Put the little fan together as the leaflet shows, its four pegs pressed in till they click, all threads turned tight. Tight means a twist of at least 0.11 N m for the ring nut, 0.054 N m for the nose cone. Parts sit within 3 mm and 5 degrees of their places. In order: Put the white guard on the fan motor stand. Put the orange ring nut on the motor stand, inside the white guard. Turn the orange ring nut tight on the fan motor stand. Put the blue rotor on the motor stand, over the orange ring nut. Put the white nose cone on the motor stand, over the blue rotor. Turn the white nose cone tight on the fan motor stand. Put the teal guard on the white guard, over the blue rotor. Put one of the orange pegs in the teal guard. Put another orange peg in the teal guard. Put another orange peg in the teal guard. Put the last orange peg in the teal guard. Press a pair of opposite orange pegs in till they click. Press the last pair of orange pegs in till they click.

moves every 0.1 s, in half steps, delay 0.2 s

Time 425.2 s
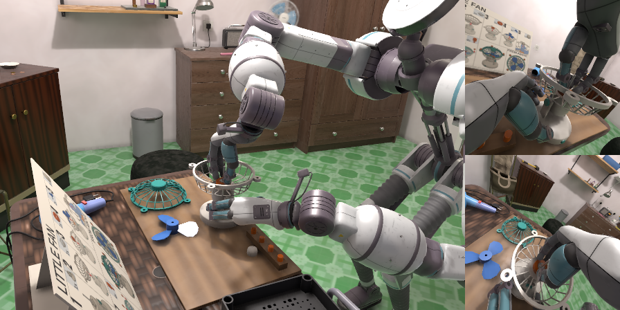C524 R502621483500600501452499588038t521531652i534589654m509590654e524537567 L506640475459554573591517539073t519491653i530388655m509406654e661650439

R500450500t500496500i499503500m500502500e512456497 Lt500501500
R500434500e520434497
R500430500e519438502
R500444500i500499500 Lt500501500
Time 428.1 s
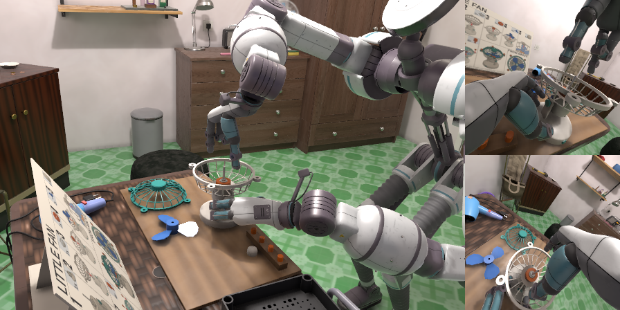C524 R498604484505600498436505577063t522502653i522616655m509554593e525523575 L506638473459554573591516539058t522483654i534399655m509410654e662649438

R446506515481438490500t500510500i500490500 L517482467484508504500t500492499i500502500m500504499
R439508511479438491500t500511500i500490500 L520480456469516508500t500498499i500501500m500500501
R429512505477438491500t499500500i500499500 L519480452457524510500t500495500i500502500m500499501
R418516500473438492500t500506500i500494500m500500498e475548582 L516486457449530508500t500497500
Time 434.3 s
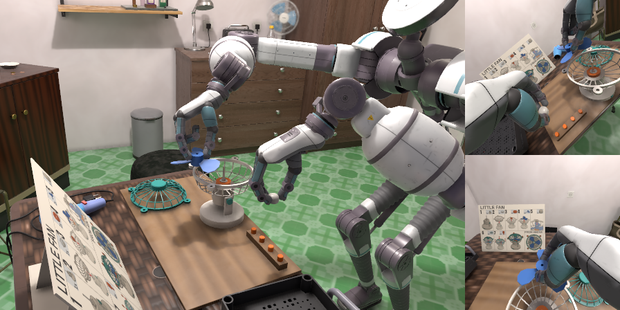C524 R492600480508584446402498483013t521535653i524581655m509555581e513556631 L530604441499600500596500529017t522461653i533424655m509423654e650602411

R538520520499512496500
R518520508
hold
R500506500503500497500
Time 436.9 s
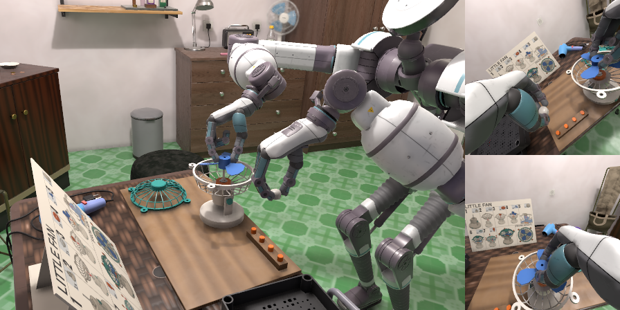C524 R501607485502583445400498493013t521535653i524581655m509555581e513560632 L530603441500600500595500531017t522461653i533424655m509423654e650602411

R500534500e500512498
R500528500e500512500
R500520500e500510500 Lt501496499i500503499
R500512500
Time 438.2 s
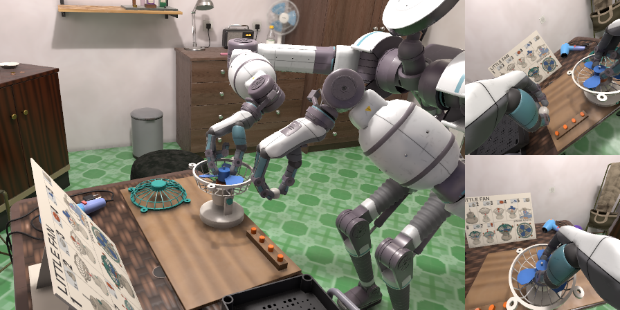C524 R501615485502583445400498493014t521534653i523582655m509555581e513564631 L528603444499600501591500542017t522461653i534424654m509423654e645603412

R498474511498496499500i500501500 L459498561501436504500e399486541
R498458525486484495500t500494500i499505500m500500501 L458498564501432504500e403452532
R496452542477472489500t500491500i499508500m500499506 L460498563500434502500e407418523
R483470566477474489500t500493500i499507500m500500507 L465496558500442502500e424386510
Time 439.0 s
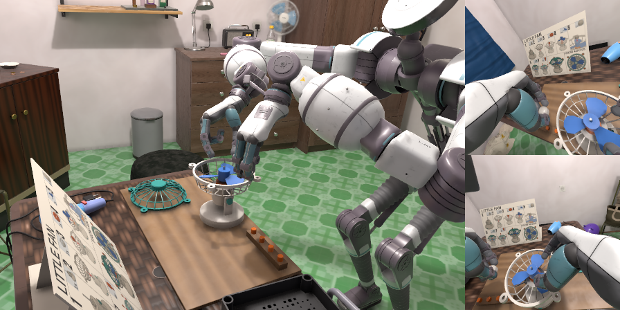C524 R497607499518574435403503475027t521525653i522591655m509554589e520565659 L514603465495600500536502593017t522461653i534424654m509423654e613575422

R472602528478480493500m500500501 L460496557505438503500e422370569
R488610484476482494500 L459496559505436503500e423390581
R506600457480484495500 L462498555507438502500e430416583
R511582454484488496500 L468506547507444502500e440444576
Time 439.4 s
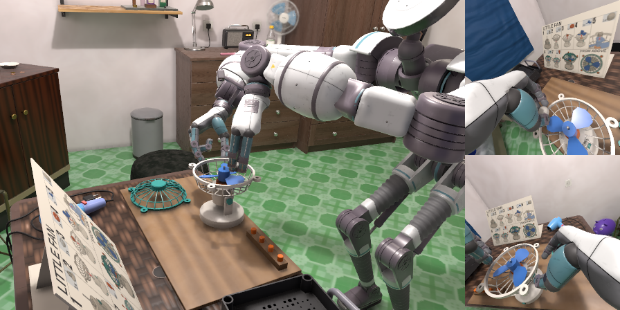C524 R492622507530563429407502463027t521525653i522591655m509554592e524574666 L507603476493600501496499600017t522461653i534424654m509423654e598550434

R512558458489494498500 L478510534505462503500e460464555
R515548461494498499500 L490514519502482501500e482482527
R515532468 L497510505e494490510
R511520477 Le499496502
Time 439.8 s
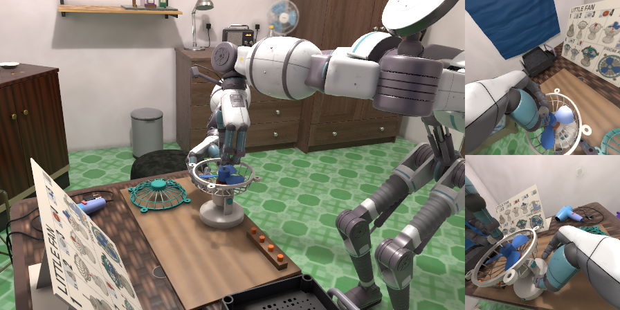C524 R494638497537555425410501456028t521525653i522591655m509554592e523584659 L501605485491600501463495593017t522461653i534424654m509423654e589541446

R505510488
hold
hold
hold
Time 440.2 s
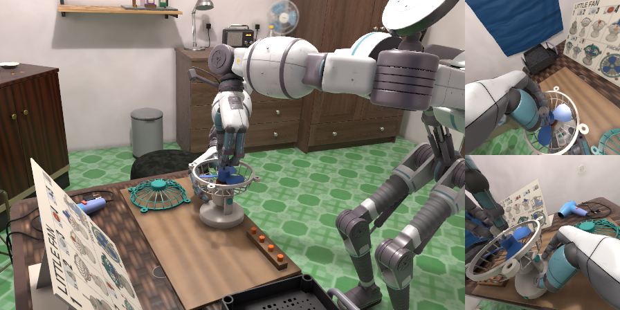C524 R496641494537555425410501456028t521525653i522591655m509554592e522589657 L501605484491600502463495593017t522461653i534424654m509423654e589541446

hold
R500502500 L499502502499500494500
R502506500 L497504505499500488500e483486525
R502508500 L496508507499500488500t500496499e482480527
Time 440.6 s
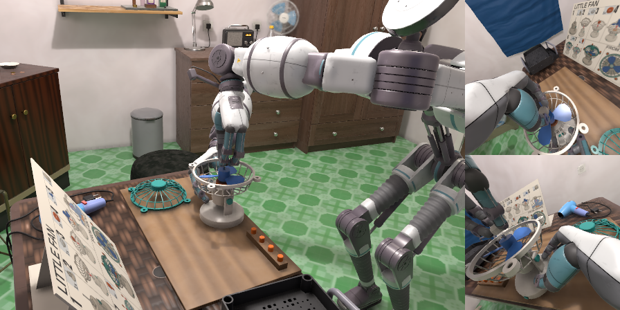C524 R496641494537555425410501456028t521525653i522591655m509554592e523589657 L501605484492600502463496593017t522461653i534424654m509423654e588541446

R502510500 L495508505498500490500e489480523
R501512498i499500500 L499514502499500494500e492488516
R501512498 L498514500m500501500e497484511
R501512498502500500500 L498510499e499486506
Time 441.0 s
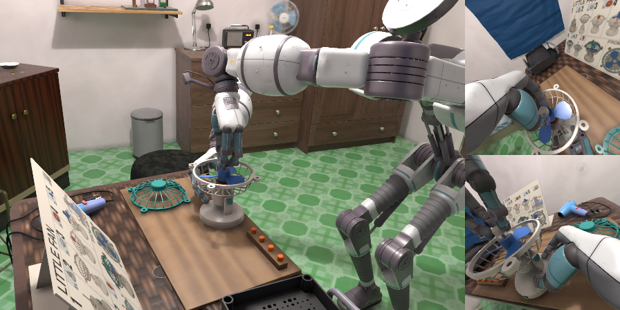C524 R496641494537554425410500456028t522525653i523591655m509554592e523590657 L501607486499600500463499593017t522461653i534424654m509423654e585537451

L498506499500502500500e502476508
L500506500500520500500e511458503
Rt498501500i498500500 L500502500500540500500t500496499i500501499e524450490
L500498500502566500500
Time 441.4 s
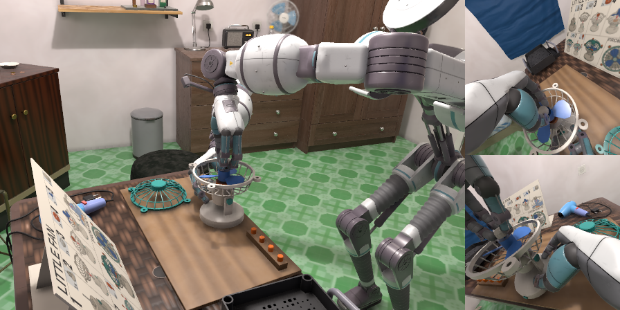C524 R496641494537555425410500456028t523524653i523591655m509554592e523590657 L501609485499600500471500596017t522460653i534423654m509423654e586532453

L501500498502586500500e551472448
Rt498501500 L502500500500598500500e565490429
L502498500500600502500
L501500498502600501500
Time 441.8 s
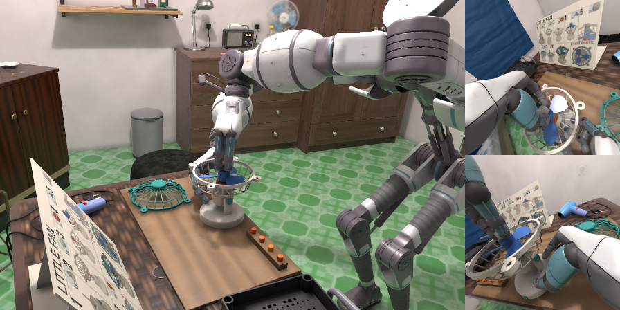C524 R496641494536555425410500456028t522524653i522591655m509554592e523590657 L501609485501600501522499598017t522460653i534423654m509422654e595526444

Rt497501499 L501500498502600501500e580508423
L501500498502600501500
L501500498502598501500e575522434
Rt497502500i499500499 L501500498502594501500
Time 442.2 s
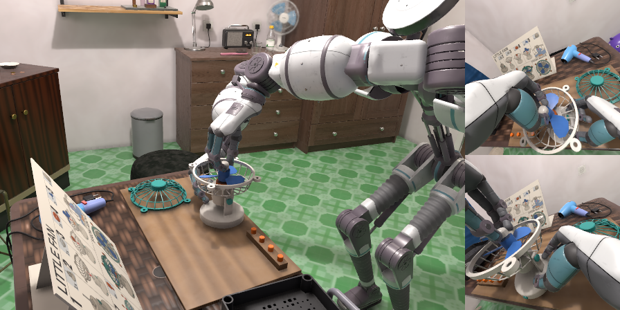C524 R496641494536555425410500456028t522524653i522591655m509554592e523590657 L502609485502600500585498553017t522460653i534423654m509422655e610528429

L500500498502590501500i499503500m500503499
L500500498504582501500e542534463
Rt498502500 L499500496504574501500t500498500
Rt499505499i500496500m500500498 L500500498502568500500
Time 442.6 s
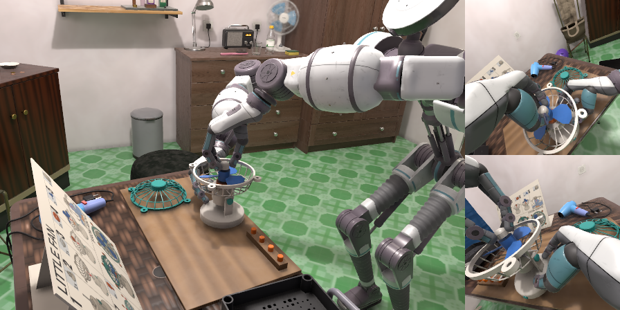C524 R496641494537555425410500456029t522524653i522592654m509554592e523589657 L502609485502600500600498495017t522460653i534423655m509422655e621534420

Rm500499496 L497500497502568500500
L498502499502568500500
Ri500496500m500500496 L497502497502568500500t501497499e489554497
Rm500500496 L497502497502572500500t501496499
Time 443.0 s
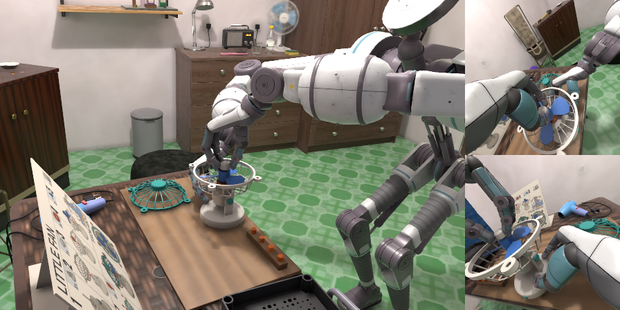C524 R496641494537555425410500456027t523525653i522591654m509553589e523590657 L502609485502600500586498450017t521461653i534424654m509423655e622543417

L498502499502576500500
Rt499505500m500501497 L498502499502582500500e449550527
L498502499500590498500
Rt499504500 L496502499500598498500
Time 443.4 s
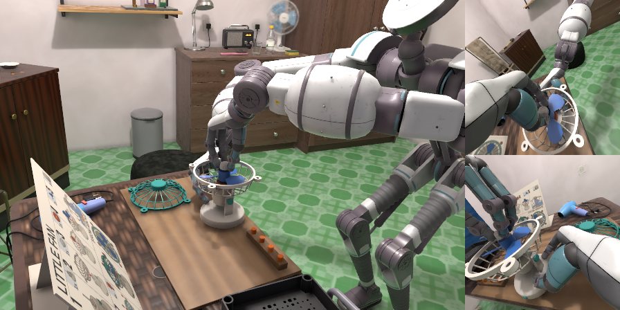C524 R496641494537555425410500456027t523525653i522591655m509554585e523590657 L501609484501600500554499416017t522461653i534423655m509423654e616554419

Rt499503500i500497500 L496502499500600498500e413524567
Ri500498500m500500502 L496502499498600499500
Rt498502500m500500503 L496502501498600499500e410486586
Rm500500503 L496502501497600497500
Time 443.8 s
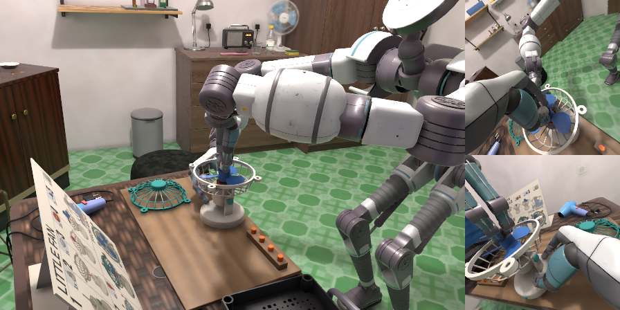C524 R496642494537555425410500456027t524525654i523591655m509555584e523590657 L501608484500600500488500401017t523461653i534423655m509423654e600560431

Ri499499500m500500503 L496500501495598497500e420478594
L496504501495590497500
Rt498501500m500500502 L496502501496572499500e456470562
R503512497 L498502500496548499500t498496499m500501499e469464543
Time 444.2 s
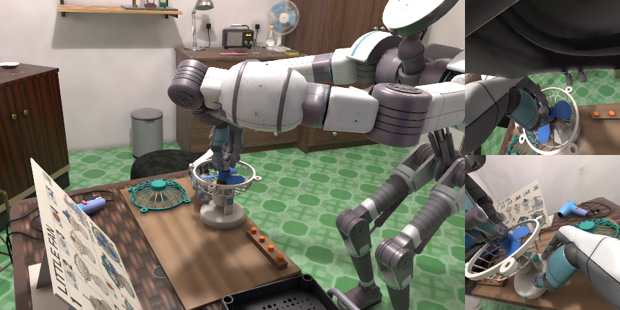C524 R496641494537555425410500456027t523525654i522590655m509555588e523589657 L500609485500600501424501435017t523461653i534423655m509424654e585557447

Rm500500501 L498500499496524499500
Rm500500501
L498502499496500499500
Rm500500501
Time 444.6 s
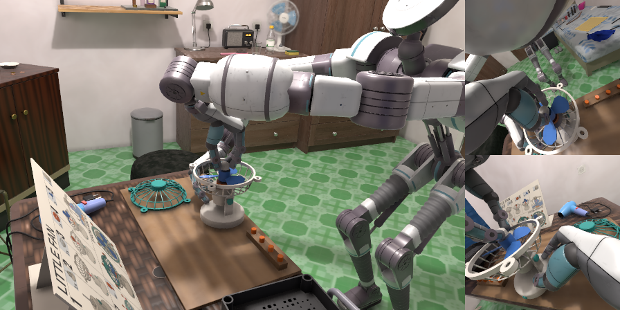C524 R496641494536555425410500456027t523525654i522590655m509554589e523590657 L500609485500600501415500448017t523461653i534423655m509424654e582553453

hold
hold
Lt499498499i500502499m500501500
L498500499498496500500t500499500i500501500m500501500
L498496499500478500500t500501500i500499500m500499500
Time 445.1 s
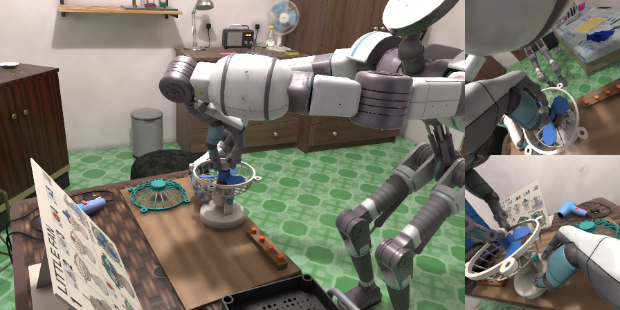C524 R496641494536555425410500456027t523525654i522590655m509554590e523590657 L500609485500600500415500448017t523461653i534423655m509423654e581553453

L499494496500456500500
L501492496500428500500t500501500i500499500m500498500e541500442
L501492496500406500500t500502500i500499500m500498500e565494420
L501492496500394502500t500504500i500496500m500496500e582494406
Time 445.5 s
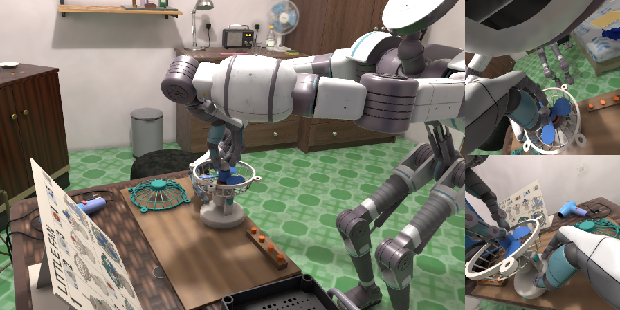C524 R496641494536555425410500456027t524525654i522590655m509554590e523590657 L500608485500600500433500426020t522462653i534422655m509422654e586554447

L503498495502392501500e592494403
L503500495502392501500t499503500m500497501
L501502498502392501500e596474421
L501500498503398503500
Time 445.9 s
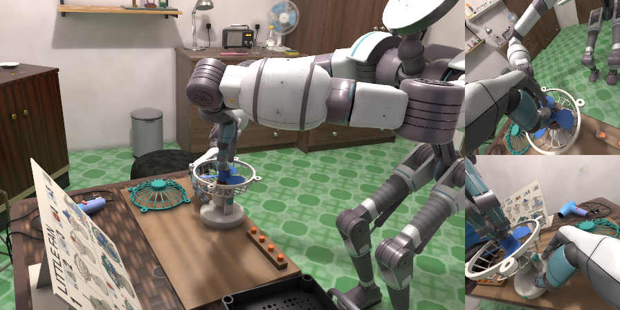C524 R496641494536555425410500456027t524525654i522590655m509554590e523590657 L501607484501600499501499400027t522466653i534418655m509419654e602552429

L502500500501406504500e579448452
L502502500501416504500
L502500500501424504500e546426487
L502502500500430502500
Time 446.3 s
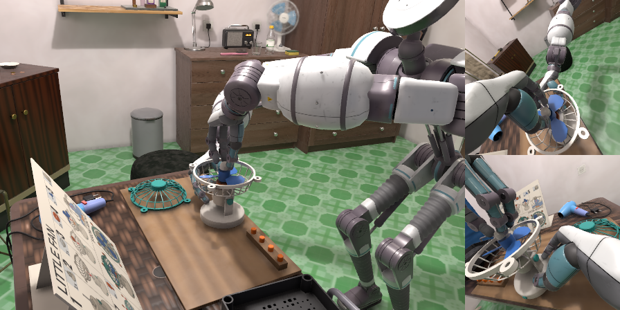C524 R496641494536555425410500456027t523525654i522590655m509554590e523590657 L501607485501600499568499426028t522467653i534418655m509418655e617542420

L502500500500434502500
L500502500500436502500e514410523
L500502498499438502500
L500502500498438500500e499446523
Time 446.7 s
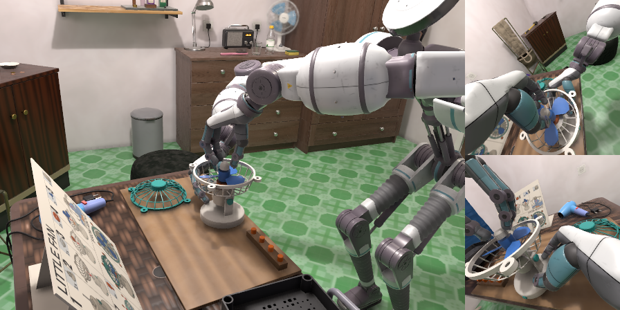C524 R496641494536555425410500456027t523525654i522591655m509554590e523590657 L501607485501600500592499460029t522467653i534418655m509418655e622526422

L500502500498436500500e491498506
L499504496498432500500e483534496
L497502497498428500500e474534502
L498502499498416500500
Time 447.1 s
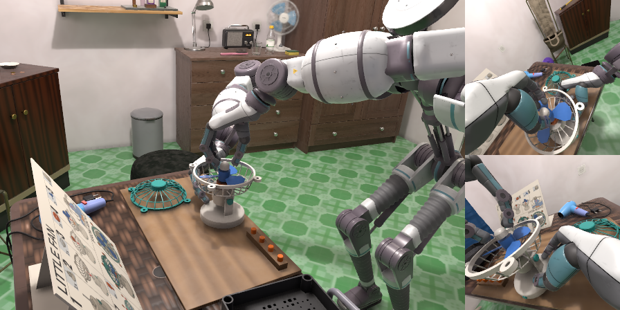C524 R496641494536555425410500456027t523525654i522591655m509554590e523590657 L502607485502600500600498504028t522467653i534418655m509418655e621522424

L498502500496404501500e439480552
L497500503496398501500e427466571
L496500501496394499500
L498502499496392499500e414486587
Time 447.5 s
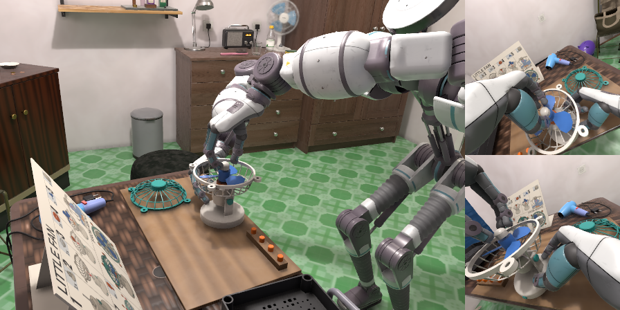C524 R496641494536555425410500456027t523525654i522591655m509554590e523590657 L501607485501600501578498563029t522467653i534418655m509418655e611521432

L498502499496392499500
L496500501496392499500e422508583
L496502501497394497500
L498500499497410497500e440520566
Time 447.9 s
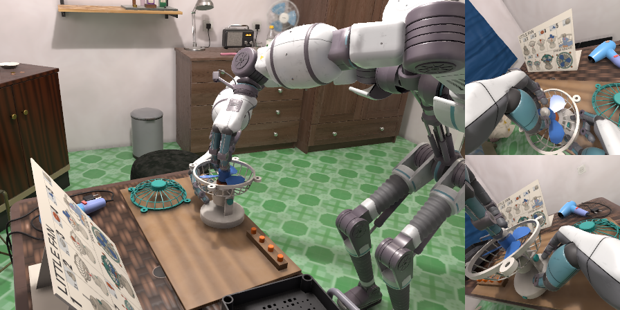C524 R496641494536555425410500456027t523525654i522591655m509554590e523590657 L501607485500600502513499599029t522467653i534418655m509418655e595521447

L500502498497430497500
L500500498498460499500
L500500498498484499500
hold
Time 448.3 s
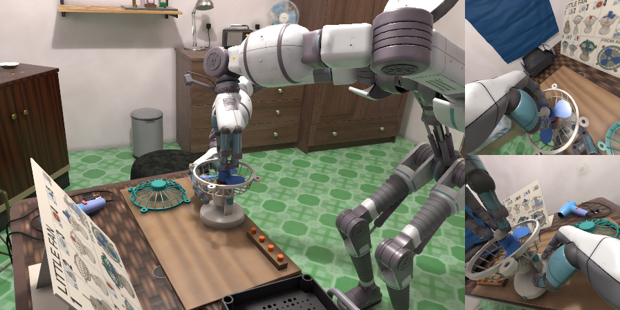C524 R496641494536555425410500456027t524525654i522590655m509554590e523590657 L501607485501600501464499593029t522467653i534418655m509418655e586525456

hold
L498502499
hold
hold
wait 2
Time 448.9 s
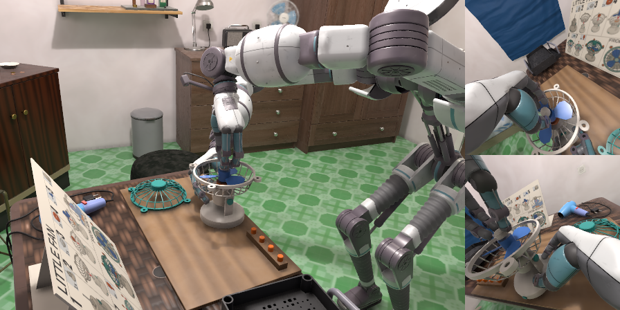C524 R496641494536555425410500456027t523525654i522590655m509554590e523590657 L501607485501600500463500593029t522467653i534418655m509418655e586525457

hold
L498502499
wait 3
L500512498t500497500i500503500m500503500
L499520496t500494500i500506500m500505500
L497520497502502500500m500505500
L498512499502506500500t500499500i499501500m500501500
L500506498500522500500t500497499i499501499m500501499
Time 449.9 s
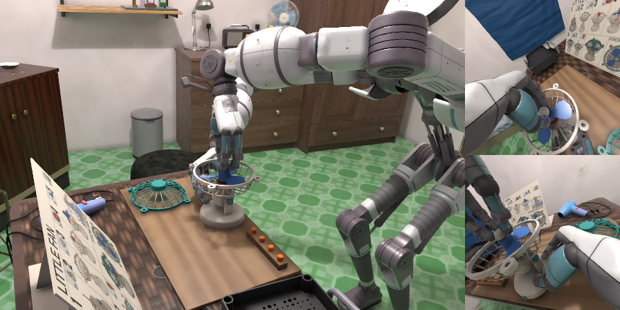C524 R496641494536555425410500456027t523525654i522591655m509554590e523590657 L501609485501600500463500593021t522463653i534422655m509421655e586527456

L500504498500542500500t500497499e520482481
L500502498500566500500t500496499i500502499m500502499
L501502498500586500500e551472448
L501502498502596500500i500501500
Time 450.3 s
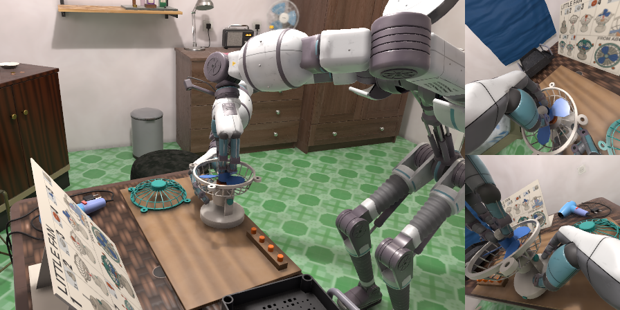C524 R496641494536555425410500456027t524525654i522591655m509554590e523590657 L501610485502600500483500598018t522462653i533424654m509423654e589524452

L501502498502600501500m500501500e571486427
L501502496502600501500
L503502495502600501500e579506421
L501502496502598501500t499496499
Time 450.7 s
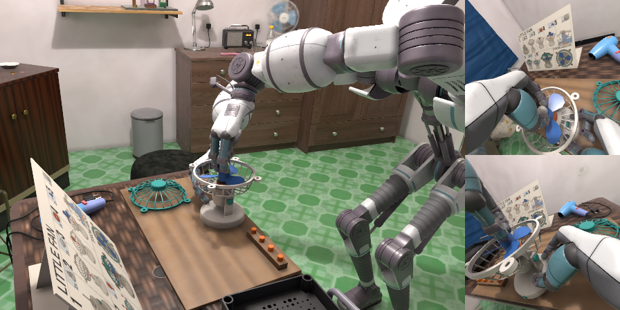C524 R496641494536555425410500456027t523525654i522591655m509554590e523590657 L501610485502600500555499583018t522462653i533424654m509423654e602521439

L501502496502598501500e575526428
L501502494502592501500
L499502494504586501500e553518456
L499502494504578501500e543512467
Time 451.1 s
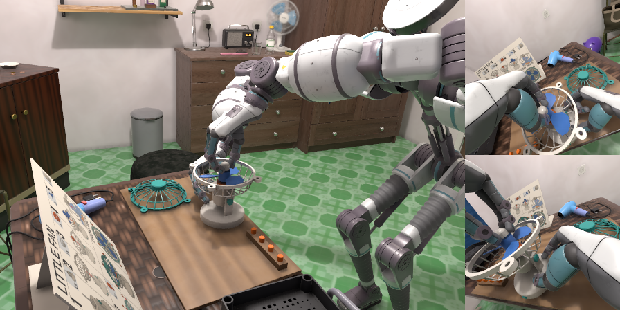C524 R496641494536555425410500456027t523525654i522591655m509554590e523590657 L501610485502600499595498530018t523462653i533424654m509424654e616525426

L497502497502572501500
L497502497502566501500
L497502497504564501500
L497502497504564499500e504576476
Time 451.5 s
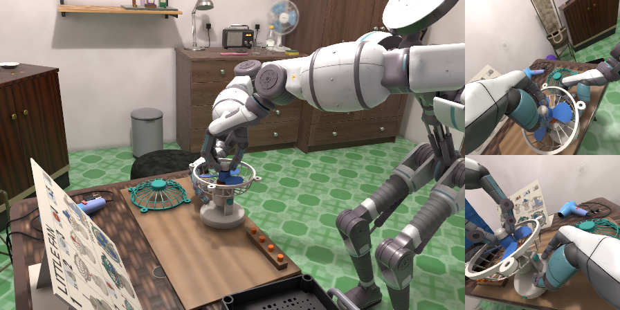C524 R496641494536555425410500456027t524525654i522591655m509554590e523590657 L501610484501600499598499479017t522461653i533423654m509424654e622530420

Re500504498 L497502497502564500500e495604479
L497502497502566500500e486610487
L497502495502570500500
Rt498501499 L497502497502574500500
